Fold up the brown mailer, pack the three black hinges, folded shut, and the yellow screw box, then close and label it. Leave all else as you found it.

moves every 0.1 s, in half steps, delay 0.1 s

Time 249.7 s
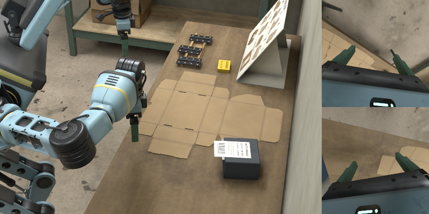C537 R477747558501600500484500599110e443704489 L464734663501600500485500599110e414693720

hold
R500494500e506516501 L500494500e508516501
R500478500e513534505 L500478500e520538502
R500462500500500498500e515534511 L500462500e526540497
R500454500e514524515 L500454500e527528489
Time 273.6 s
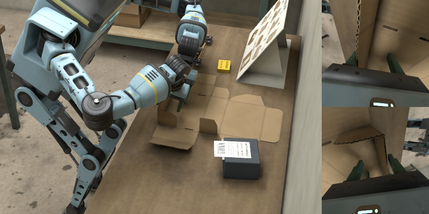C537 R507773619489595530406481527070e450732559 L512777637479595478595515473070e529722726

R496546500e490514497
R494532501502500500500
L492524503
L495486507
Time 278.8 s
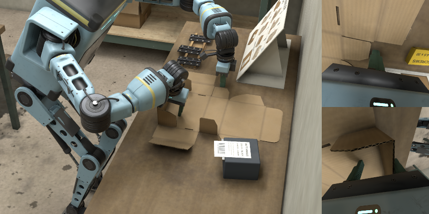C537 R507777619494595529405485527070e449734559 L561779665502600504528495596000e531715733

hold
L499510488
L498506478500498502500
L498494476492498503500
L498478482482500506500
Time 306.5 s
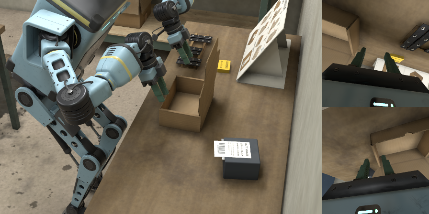C537 R500747602536593488532500595035e436716549 L527755679543588479524512596054e530704763

R457466516506504523500e506456501 L520498625488496519500e416514667
R485486508503502510500 L523498626490496517500e399516653
L514500625490496517500e385514634
R500502498 L506498626489496515500e373510615
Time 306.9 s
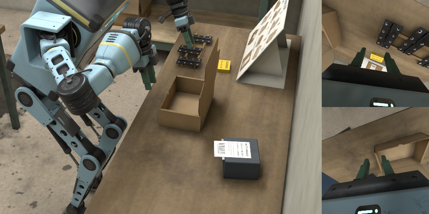C537 R491739606520598493534500594035e438708549 L531755706532590472519523595054e513707799

L494496627489496515500
L482498626489496515500
L476498625489494515500
L476496625489496515500
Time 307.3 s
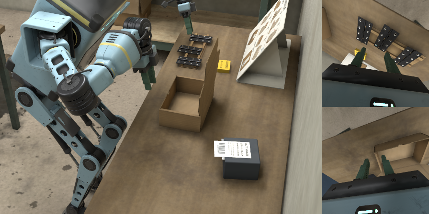C537 R491739606520598493534500594035e438708549 L530754737521591464512534593054e475710825

L482498626490496517500e382510528
L490498626490496517500e405514515
L496498627490496517500e430512507
L498496627490496517500e450508503
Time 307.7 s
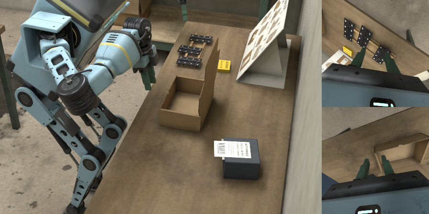C537 R491739606520598493534500594035e438708549 L527753764512589456504543590054e453713829

L500496627490496517500e468506501
L500498619491498515500
L499500574495500511500
L500500524500500504500
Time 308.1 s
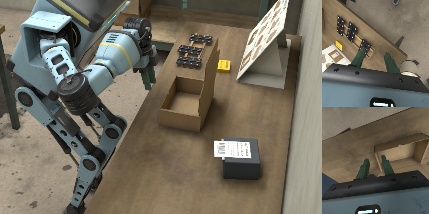C537 R491739606520598493534500594035e438708549 L526752788504586450497550586054e449713829

L502500500
hold
hold
hold
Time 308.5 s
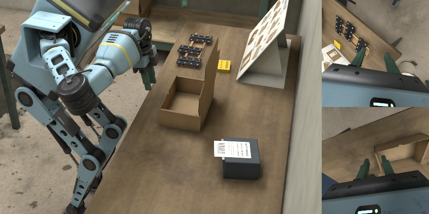C537 R491739606520598493534500594035e438708549 L526752791502586450496550586054e449713829

R498500502 L498500500
R498498502 L496500502
R498498502
hold
hold
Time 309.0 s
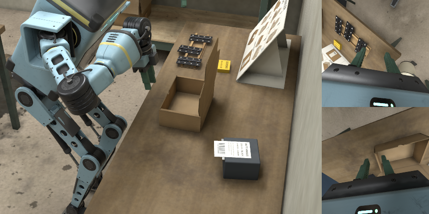C537 R491739607520598493533500594035e438708549 L526752791502587450497550586054e449713829

hold
B499499493
B496496478
B493493461
B491491447
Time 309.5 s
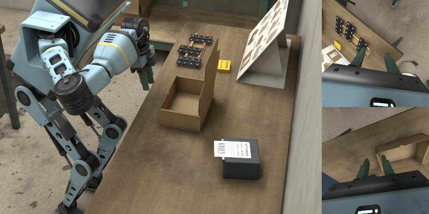C537 R486739603519598492537500593035e427708547 L529752786500586450500550586054e455713825

B490490438
B490490435
B490491439
B491492448
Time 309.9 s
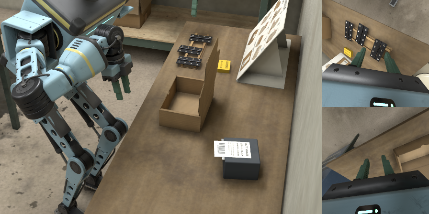C537 R465739589518598489552500585035e402708544 L538752763492587451514550585054e469713816

B493494461
B497496477
hold
hold
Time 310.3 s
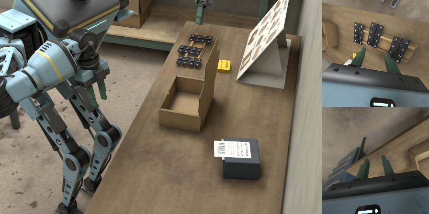C537 R448739582517598487562500578035e380708545 L541752745486587452525550583054e481713806

hold
hold
hold
hold
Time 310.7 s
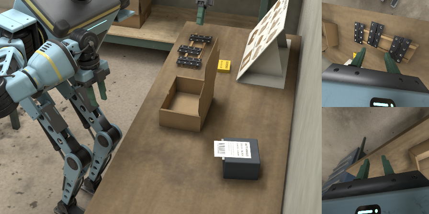C537 R449739582516598487562500578035e380708545 L542752745486587452524550583054e480713806

hold
L503518532492498503500
L506538564486496503500
L507548576482494504500
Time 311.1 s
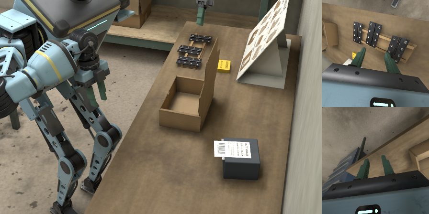C537 R448739582516598487562500578035e380708545 L542756752485584447523555581054e478714807

L509548567484494504500
Re500500500 L518552538490496503500e508514497
L523558512e523514492
L518552498
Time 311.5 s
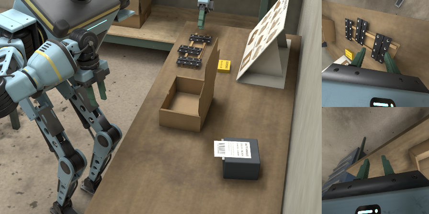C537 R448739582517598487562500578035e380708545 L545766761485579440519562576054e477715807

L506540495
L500520498
hold
L500500500
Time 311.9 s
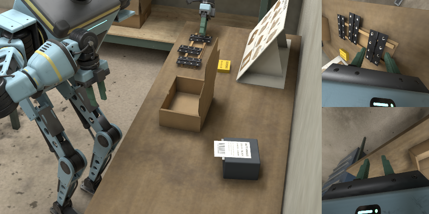C537 R448739582517598487562500578035e380708545 L547773761485579440519561577054e480716806

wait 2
L498502496
L495506492
L494506484
L494504478498502502500
L494496480
